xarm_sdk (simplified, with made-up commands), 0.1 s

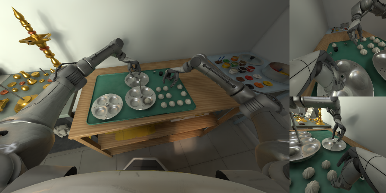R 646 -154 56, -30 27 -91, 67 74 0, 27, tips 14 21 134, 16 81 135, 7 47 80, -11 43 71. L 745 83 56, -36 -19 -91, -47 88 0, 24, tips 14 -23 135, 17 -78 136, 7 -47 80, -11 -43 71. Camera 133 1 536, 63 1 -78, 2 -100 0
right.set_servo_cartesian([646.0, -154.0, 56.2, 180.0, -24.1, 138.0])
right.set_gripper_position(221)
right.move_thumb(13.7, 20.8, 134.3)
right.move_index(16.5, 80.7, 135.4)
right.move_middle(6.9, 47.2, 80.1)
right.move_ring(-10.7, 43.5, 71.2)
left.set_servo_cartesian([744.7, 83.1, 56.0, -180.0, -24.0, -151.8])
left.set_gripper_position(194)
left.move_thumb(13.9, -22.8, 134.8)
left.move_index(16.6, -77.9, 135.7)
left.move_middle(6.8, -47.3, 80.3)
left.move_ring(-10.8, -43.2, 71.4)

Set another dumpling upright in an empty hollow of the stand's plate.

right.set_servo_cartesian([643.9, -150.6, 48.1, 180.0, -24.1, 138.0])
right.set_gripper_position(220)
right.move_thumb(14.3, 20.6, 134.3)
right.move_index(16.5, 80.2, 135.4)
right.move_middle(6.9, 47.2, 80.3)
right.move_ring(-10.7, 43.5, 71.3)
left.set_servo_cartesian([744.7, 83.2, 56.0, -180.0, -24.0, -151.8])
left.set_gripper_position(197)
left.move_thumb(13.8, -22.8, 134.8)
left.move_index(16.5, -77.4, 135.6)
left.move_middle(6.8, -47.4, 80.5)
left.move_ring(-10.7, -43.2, 71.5)
